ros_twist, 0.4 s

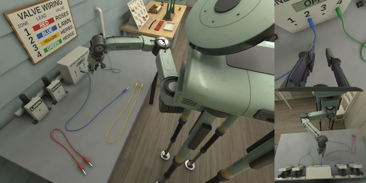R 769 -170 116, 40 -13 -91, -39 -92 -4, 28. Base. Camera 257 482 726, 20 -66 -72, -95 -32 3

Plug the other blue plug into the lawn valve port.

twist: {linear: {x: -0.189, y: 0.026, z: 0.008}, angular: {x: 0.46, y: -0.60, z: -1.13}}
gripper: {position: 0.028}
cmd_vel: {linear: {x: 0.000, y: 0.000}, angular: {z: 0.000}}
